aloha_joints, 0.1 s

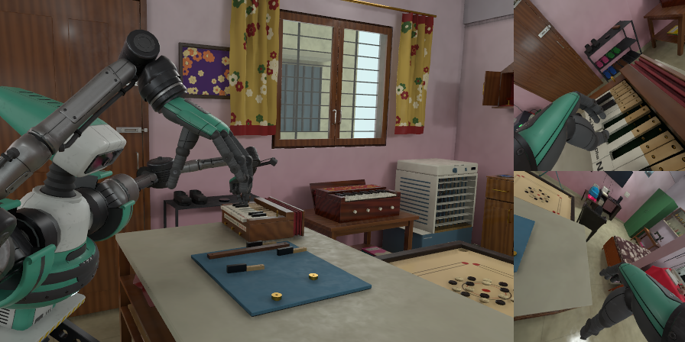R joints 142 56 -75 98 -88 105 -138, 482 -241 358, 0 0 -100, 100 0 0, 96, tips 15 -12 123, 21 106 124, 4 106 125, -13 107 122, -28 104 102. L joints 142 73 -124 57 57 -102 95, 442 733 125, 0 6 -100, 50 -87 -5, 21, tips 15 -29 125, 24 -64 126, 6 -65 126, -10 -40 66, -22 -40 59. Torso joints 146. Base. Camera 604 -878 466, -7 99 -13, 100 7 2
[2.485, 1.266, -2.164, 0.990, 1.001, -1.772, 1.654, 0.21, 0.015, -0.029, 0.125, 0.024, -0.064, 0.126, 0.006, -0.065, 0.126, -0.010, -0.040, 0.066, -0.022, -0.040, 0.059, 2.479, 0.976, -1.305, 1.709, -1.529, 1.837, -2.402, 1.00, 0.015, -0.012, 0.123, 0.021, 0.106, 0.124, 0.004, 0.106, 0.125, -0.013, 0.107, 0.122, -0.028, 0.104, 0.102, 0.146, 0.000, 0.000, 0.000]

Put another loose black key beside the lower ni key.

[2.476, 1.248, -2.149, 1.022, 1.011, -1.806, 1.690, 0.20, 0.015, -0.030, 0.125, 0.024, -0.063, 0.126, 0.006, -0.064, 0.126, -0.010, -0.040, 0.065, -0.021, -0.039, 0.060, 2.479, 0.977, -1.305, 1.709, -1.530, 1.837, -2.403, 1.00, 0.015, -0.012, 0.123, 0.021, 0.106, 0.124, 0.004, 0.106, 0.125, -0.013, 0.107, 0.122, -0.028, 0.104, 0.102, 0.146, 0.000, 0.000, 0.000]
